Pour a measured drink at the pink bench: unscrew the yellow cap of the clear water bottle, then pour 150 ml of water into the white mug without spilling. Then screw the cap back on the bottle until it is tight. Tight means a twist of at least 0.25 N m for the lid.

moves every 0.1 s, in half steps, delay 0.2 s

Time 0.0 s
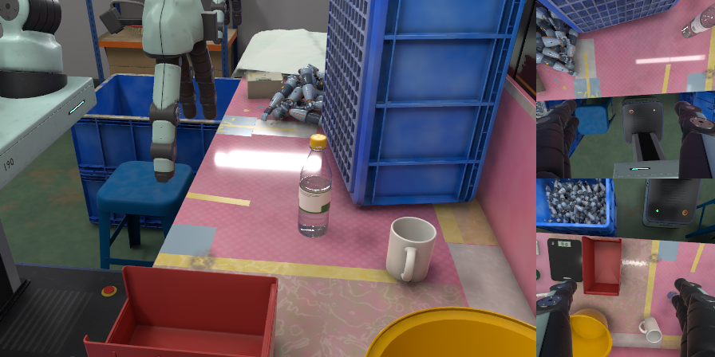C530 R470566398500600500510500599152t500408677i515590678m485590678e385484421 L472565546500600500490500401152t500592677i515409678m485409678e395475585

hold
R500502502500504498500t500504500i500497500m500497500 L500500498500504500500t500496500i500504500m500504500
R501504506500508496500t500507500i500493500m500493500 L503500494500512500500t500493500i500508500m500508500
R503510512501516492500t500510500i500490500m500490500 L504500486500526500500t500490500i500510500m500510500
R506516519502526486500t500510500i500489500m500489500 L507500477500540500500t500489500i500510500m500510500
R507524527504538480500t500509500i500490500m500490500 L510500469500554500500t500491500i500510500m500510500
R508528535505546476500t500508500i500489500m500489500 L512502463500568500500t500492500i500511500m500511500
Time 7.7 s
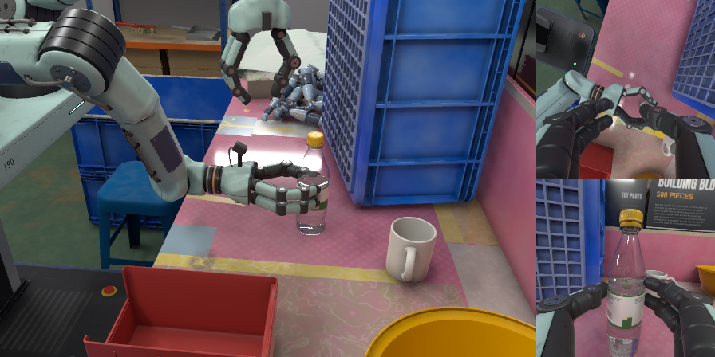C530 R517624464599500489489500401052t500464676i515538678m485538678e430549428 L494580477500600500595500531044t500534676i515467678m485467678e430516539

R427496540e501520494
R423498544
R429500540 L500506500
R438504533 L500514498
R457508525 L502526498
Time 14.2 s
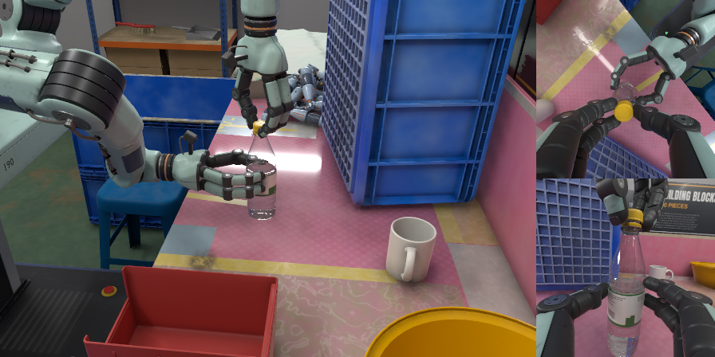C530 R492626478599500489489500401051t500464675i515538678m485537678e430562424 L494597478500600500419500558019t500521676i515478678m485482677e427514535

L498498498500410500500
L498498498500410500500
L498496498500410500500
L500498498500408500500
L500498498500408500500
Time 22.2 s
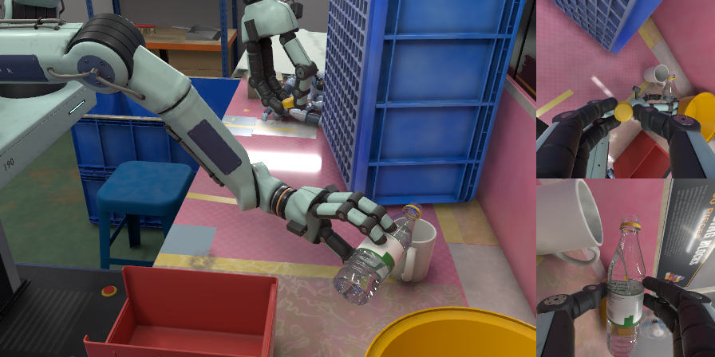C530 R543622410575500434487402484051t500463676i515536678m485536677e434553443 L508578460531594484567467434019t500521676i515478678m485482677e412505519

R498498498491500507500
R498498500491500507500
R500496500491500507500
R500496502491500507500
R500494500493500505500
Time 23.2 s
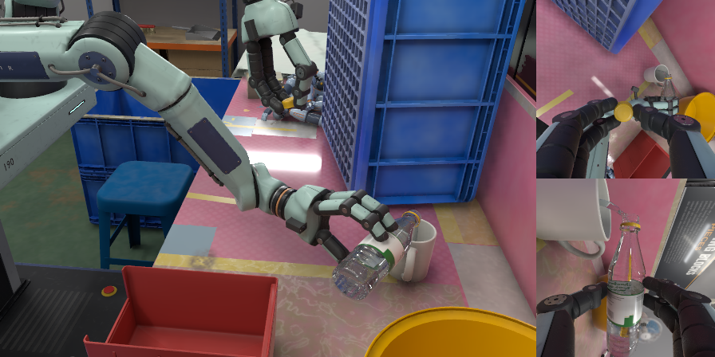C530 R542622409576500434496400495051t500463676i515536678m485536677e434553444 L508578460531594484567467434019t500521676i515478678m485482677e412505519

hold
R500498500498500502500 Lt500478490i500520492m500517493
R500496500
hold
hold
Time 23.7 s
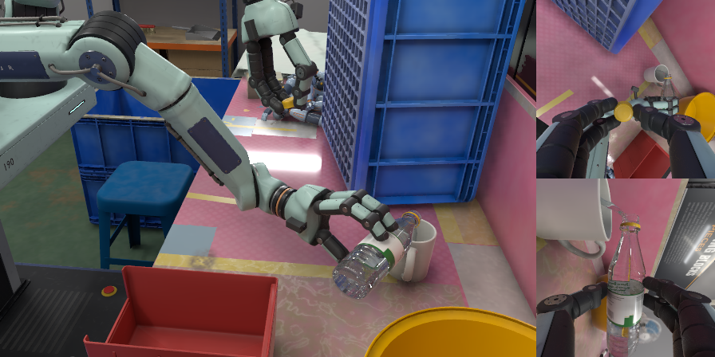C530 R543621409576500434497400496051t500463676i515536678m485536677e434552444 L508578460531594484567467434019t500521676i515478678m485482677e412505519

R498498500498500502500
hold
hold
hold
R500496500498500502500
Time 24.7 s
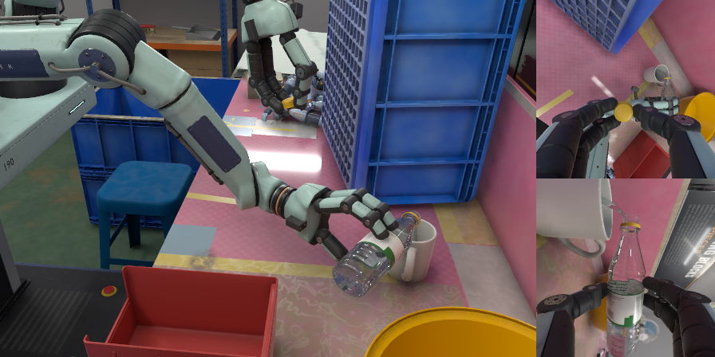C530 R542621409576501434499400498051t500463676i515536678m485536677e434552444 L508578460531594484567467434019t500521676i515478678m485482677e412505519

R500498500498500502500
hold
R500498500
hold
R500498502498500502500
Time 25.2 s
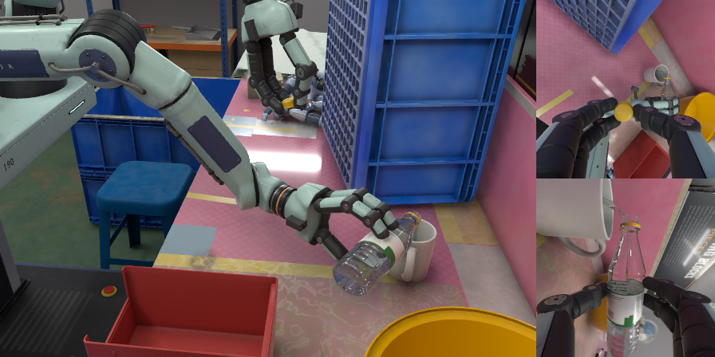C530 R543621409576500434499400499051t500463676i515536678m485536677e434552445 L508578460531594484567467434019t500521676i515478678m485482677e412505519

hold
hold
hold
R500498500498500502500
hold
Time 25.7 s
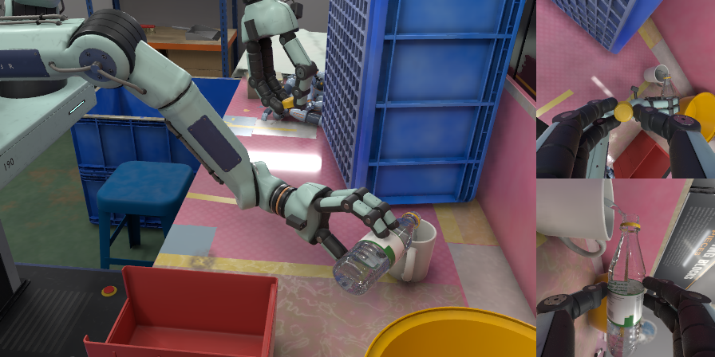C530 R543621410576500434500400500051t500463676i515536678m485536677e434552445 L508578460531594484567467434019t500521676i515478678m485482677e412505519

R500496500
hold
hold
hold
hold
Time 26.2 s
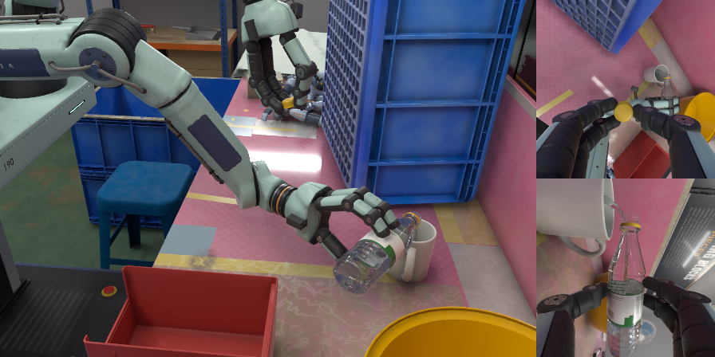C530 R543621410576500434501400501051t500463676i515536678m485536677e434552445 L508578460531594484567467434019t500521676i515478678m485482677e412505519

hold
hold
hold
hold
hold
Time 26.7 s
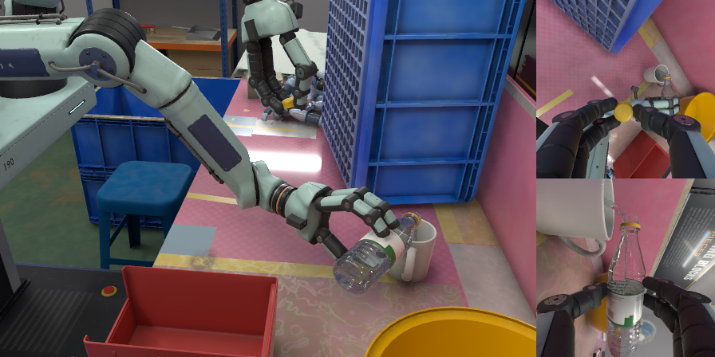C530 R543621410576500434501400501051t500463676i515536678m485536677e434552445 L508578460531594484567467434019t500521676i515478678m485482677e412505519

hold
hold
hold
hold
hold
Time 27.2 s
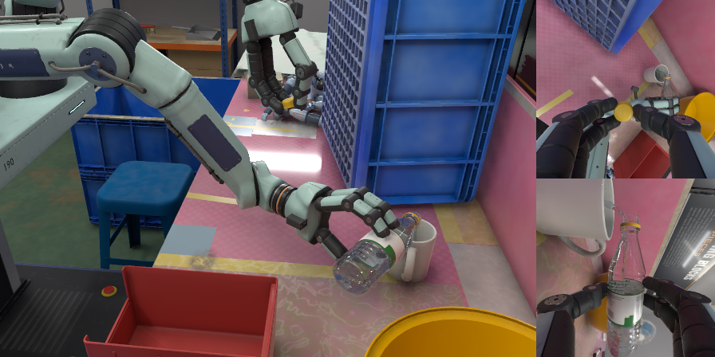C530 R543621410576500434501400501051t500463676i515536678m485536677e434552445 L508578460531594484567467434019t500521676i515478678m485482677e412505519

hold
hold
hold
hold
R500500500502500498500
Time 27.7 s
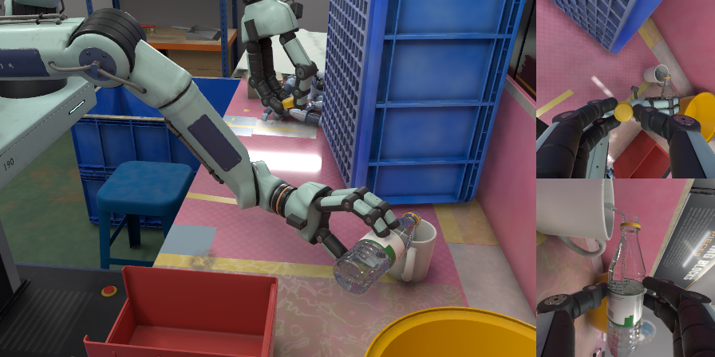C530 R543621410576500434501400501051t500463676i515536678m485536677e434552445 L508578460531594484567467434019t500521676i515478678m485482677e412505519

R500500500505500494500
R500500500511500491500
R498500502515500488500
R498500504520500484500
R495500508522498480500
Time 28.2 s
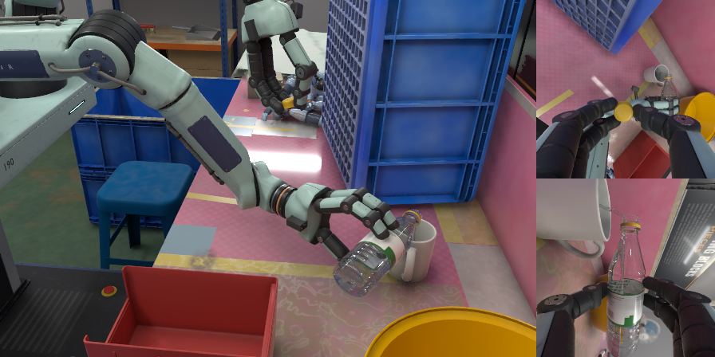C530 R543621410575501434495400493051t500463676i515536678m485536677e434552444 L508578460531594484567467434019t500521676i515478678m485482677e412505519

R490496515525496479500
R483494524525492479500
R474490533524490481500
R467490541524488483500
R463490546522486482500
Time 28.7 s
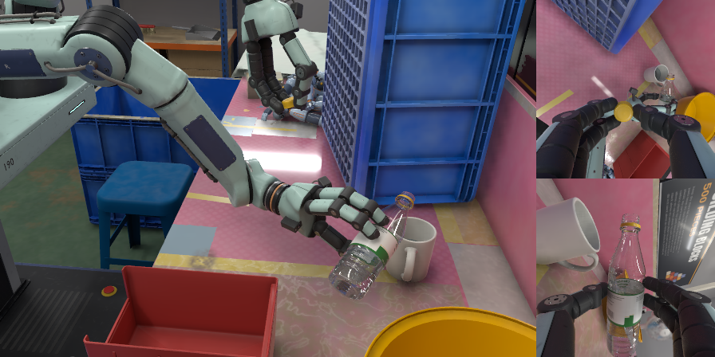C530 R539620415579501439478407471051t500463676i515536678m485536677e433549441 L508578460531594484567467434019t500521676i515478678m485482677e412505519

R460492550524486483500
R460492552524486483500
R458492554524486485500e492482481
R455492557524486485500
R455494559526486485500
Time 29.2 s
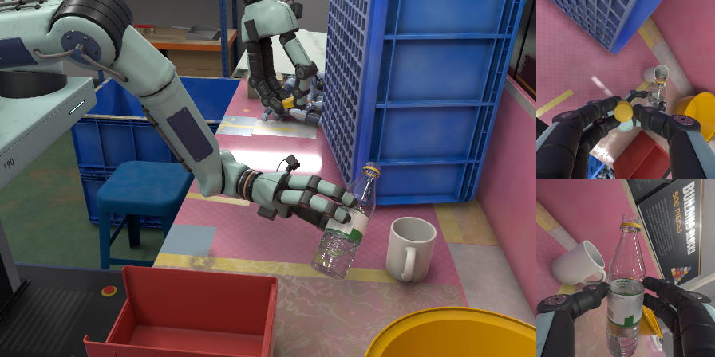C530 R529618428586501449470421447051t500463676i515536678m485536677e431541437 L508578460530594484567467434019t500521676i515478678m485482677e412505519

R455496559526486487500
R455498559526486487500
R455500559526486487500
R453502559527486489500
R453502559527486489500
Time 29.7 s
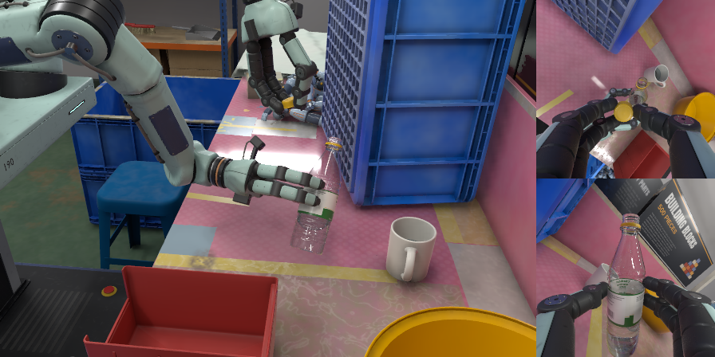C530 R517617444592501461469440426051t500463676i515536678m485536677e430540434 L508578460531594484567467434019t500521676i515478678m485482677e412505519

R455502559527486489500
R455504559527486491500
R457506558527486491500
R458506556527486491500
R458508552529486491500
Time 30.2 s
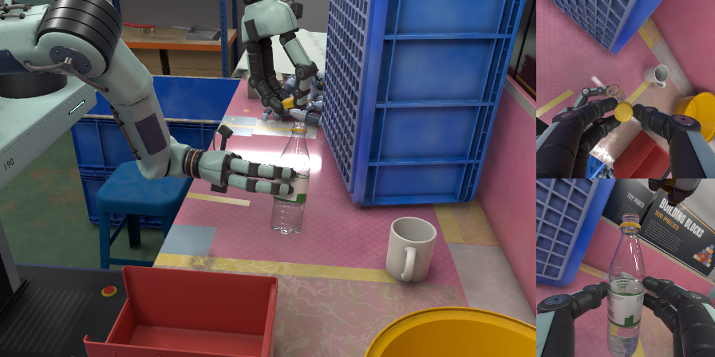C530 R505618461596501473475465410050t500464676i515536678m485536677e430544430 L508578460531594484567467434019t500521676i515478678m485482677e412505519

R460510550529486493500
R462512548529486495500
R469514543525488495500
R474516533521490494500
R481516526517490496500
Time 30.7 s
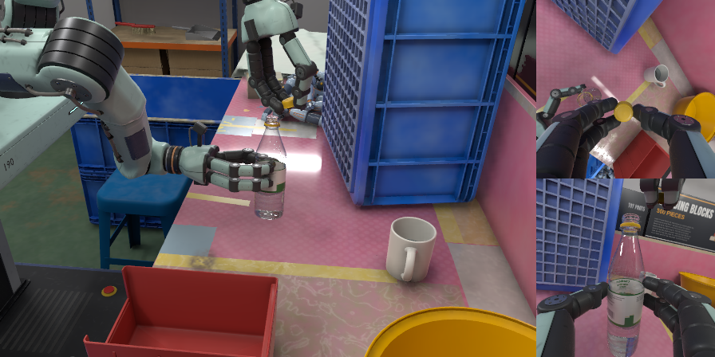C530 R495621474599501485485490402050t500464676i515537678m485536677e430554426 L508578460531594484567467434019t500521676i515478678m485482677e412505519

R486516517510494499500
R493514507504496500500
R498512504502498500500
R500508502
R500506502
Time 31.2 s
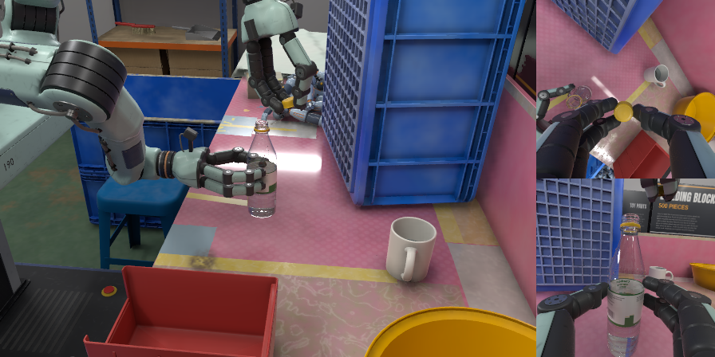C530 R492625478599500490490499401050t500464676i515537678m485536677e430559425 L508578460531594484567467434019t500521676i515478678m485482677e412505519

R500502500
hold
hold
hold
hold
